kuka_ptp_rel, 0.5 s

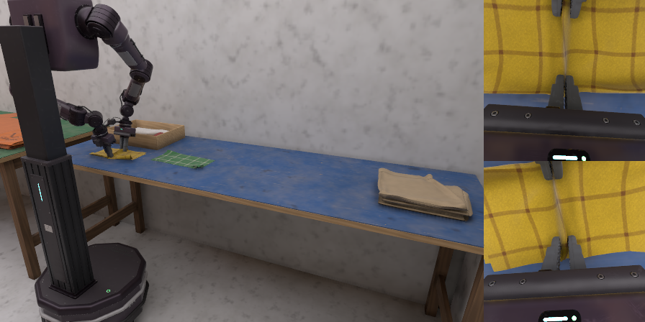R joints 49 -3 -100 47 -67 -12 -41, 333 22 16, -28 0 -96, -1 100 0, 12. L joints -4 21 -75 92 33 -62 47, 231 14 16, 28 0 -96, 1 -100 1, 2. Torso joints 936. Base. Camera -946 -1266 576, 85 39 -35, 41 -91 0

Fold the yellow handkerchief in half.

R: PTP_REL {A1 0.17, A2 0.22, A3 0.17, A4 0.51, A5 -0.23, A6 -0.01, A7 0.15}
R: GRIP(1.6)
L: PTP_REL {A1 0.32, A2 0.07, A3 -0.48, A4 0.49, A5 0.72, A6 -0.93, A7 -0.41}
L: GRIP(0.0)
